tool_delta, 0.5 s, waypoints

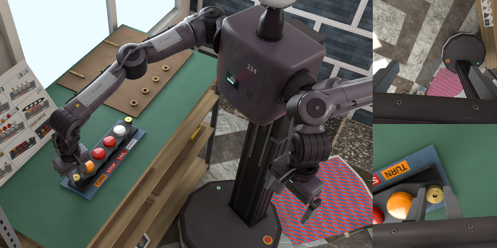R -318 1176 817, 0 100 0, -73 0 -68, 25. L 285 838 531, 0 100 0, -61 0 79, 110. Base. Camera 1247, 4 74 68, 100 -5 0

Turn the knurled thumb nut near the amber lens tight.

R499500501500500628495 L501500500500500500500
